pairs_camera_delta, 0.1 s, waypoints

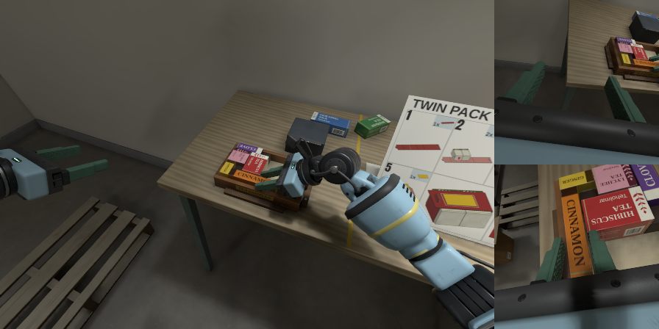R 44 43 610, -74 20 64, 37 -67 64, 33. L -333 -13 466, 44 -26 86, 88 34 -34, 81. Base. Head 0 46. Camera 527, 0 -70 -72

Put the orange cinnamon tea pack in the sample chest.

R: position x=+0 y=+0 z=+0 rotation rx=+0.3 ry=+0.2 rz=-0.1 grip=+4 | L: position x=+0 y=+0 z=+0 | base forward=+0 left=+0 turn_left=+0.0 | head pan=-0.1 tilt=+0.0
